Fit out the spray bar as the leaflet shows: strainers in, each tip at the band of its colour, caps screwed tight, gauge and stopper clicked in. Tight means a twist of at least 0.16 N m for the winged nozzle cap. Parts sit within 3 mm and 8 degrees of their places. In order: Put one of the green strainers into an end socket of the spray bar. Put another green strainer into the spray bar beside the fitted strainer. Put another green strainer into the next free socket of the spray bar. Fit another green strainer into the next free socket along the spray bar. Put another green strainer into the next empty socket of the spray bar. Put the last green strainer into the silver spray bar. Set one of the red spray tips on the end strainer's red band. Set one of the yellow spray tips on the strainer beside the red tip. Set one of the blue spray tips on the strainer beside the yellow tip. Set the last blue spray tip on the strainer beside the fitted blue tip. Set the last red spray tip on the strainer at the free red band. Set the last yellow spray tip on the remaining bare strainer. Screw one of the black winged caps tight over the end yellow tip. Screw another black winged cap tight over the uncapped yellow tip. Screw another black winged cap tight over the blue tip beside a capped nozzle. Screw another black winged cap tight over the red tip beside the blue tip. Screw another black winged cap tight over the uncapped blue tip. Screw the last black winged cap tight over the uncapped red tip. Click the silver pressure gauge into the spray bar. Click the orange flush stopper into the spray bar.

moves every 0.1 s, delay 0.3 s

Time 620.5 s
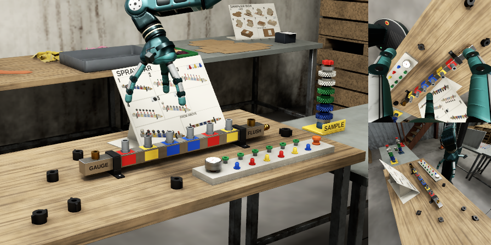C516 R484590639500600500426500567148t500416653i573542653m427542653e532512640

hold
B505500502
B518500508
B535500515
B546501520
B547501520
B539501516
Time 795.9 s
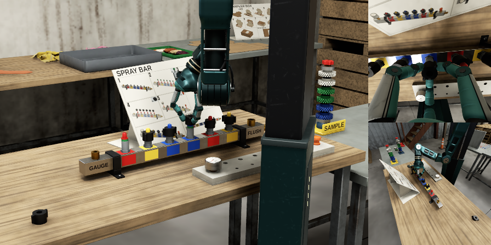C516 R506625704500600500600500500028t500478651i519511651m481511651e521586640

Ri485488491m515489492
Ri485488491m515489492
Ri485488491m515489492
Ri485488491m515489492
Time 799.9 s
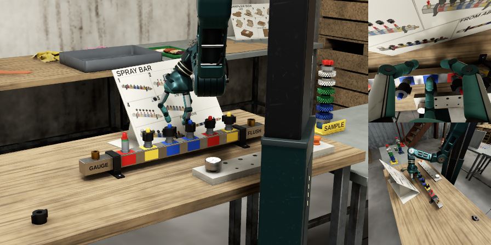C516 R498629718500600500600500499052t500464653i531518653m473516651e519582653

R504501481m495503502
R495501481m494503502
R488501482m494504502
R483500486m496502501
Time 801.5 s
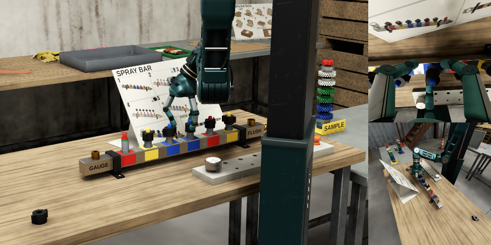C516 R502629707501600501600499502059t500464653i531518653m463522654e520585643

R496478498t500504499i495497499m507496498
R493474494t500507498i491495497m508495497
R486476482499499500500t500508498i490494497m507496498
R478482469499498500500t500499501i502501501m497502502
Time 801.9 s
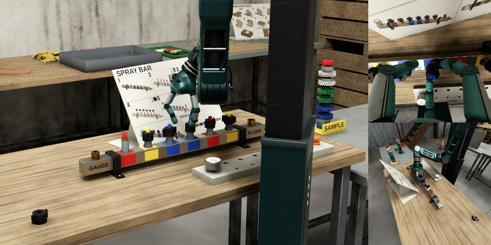C516 R502625705500600500600500501053t500465653i530518653m470517652e520586642

R472489460500497500500m495503502
R468495455500497500500
R467500453500497500500
R467503453500496501500
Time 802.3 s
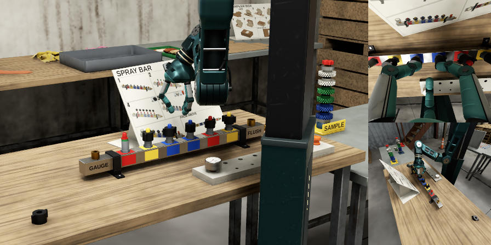C516 R496616699500600500600500502036t500472651i522513651m478513650e519586639

R467506454499496501500
R468508455499496501500
R468509454500495501500
R468510454500495501500
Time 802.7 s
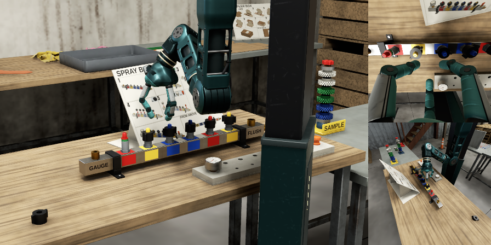C516 R482615679500600501600499507048t500468653i528516653m472516652e519588625

R468512454499495500500
R469513455499495500500
R468513455500495501500
R468513455500495501500
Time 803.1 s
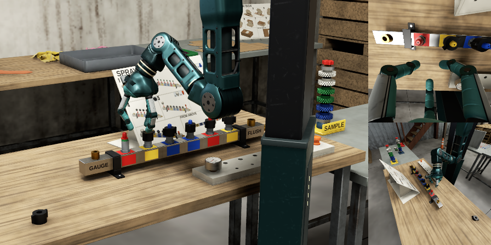C516 R468619660500600501599500514048t500468653i528516653m472516652e525588617

R468514455499494501500
R468514455499494501500
R467515455499495501500
R467515455499495501500
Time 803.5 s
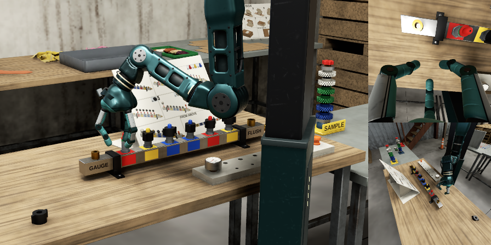C516 R455624640501600501598499521048t500468653i528516653m472516652e529587619

R468515455499494501500
R468514455500494500500
R468514455500495500500
R467514455499495501500
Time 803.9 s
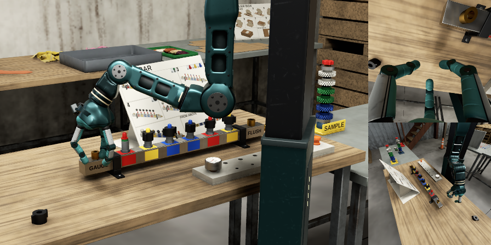C516 R441630621500600500596500529048t500468653i528516653m472516652e521588622

R468514455499494501500
R469513456499494501500
R472511460499495500500
R476509466500496500500
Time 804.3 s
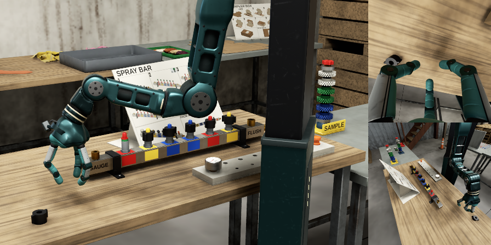C516 R427637602500600501593499537048t500468653i528516653m472516652e507587620

R483506477
R490504487499499501500
R495502495
R498500498
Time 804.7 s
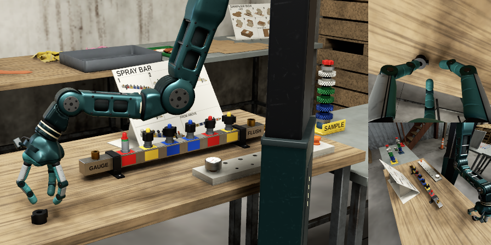C516 R415642585501600501590499544048t500468653i528516653m472516652e493583613

hold
hold
hold
hold
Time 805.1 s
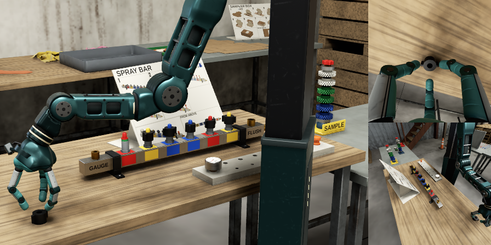C516 R412643581500600500589500545048t500468653i528516653m472516652e489581611

hold
R500508501500499500500
R500515502500498500500t500503500i497498500m502499500
R500517501t500509500i492496500m507496500
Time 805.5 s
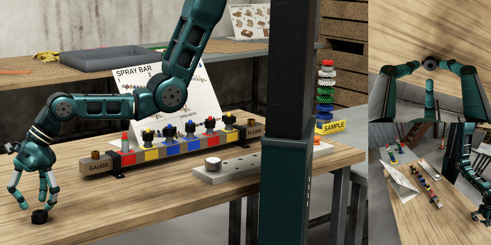C516 R412643581500600500589500545048t500468653i528516653m472516652e490581611

R500515500t500512500i490494500m510494500
R500511500t500503499i496498499m503498499
R500508500t500508497i490494496m510494496
Rt500512494i484491491m515491492
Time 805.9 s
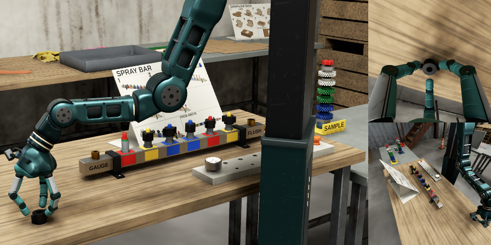C516 R412648581500600500588500547043t500471653i526515653m474515652e489581611

Rt500516494i481489490m519489491
Rt500514494
Ri483490491
R500500500
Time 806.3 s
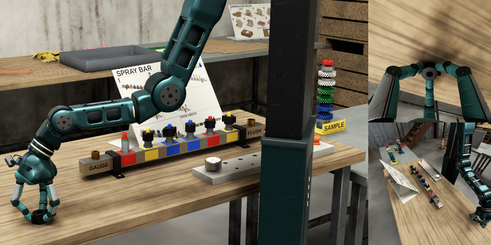C516 R412651581500600500588500547029t500478652i519511651m480512651e488581611

R500496500
R500490501
R503480507
R507473514500501500500
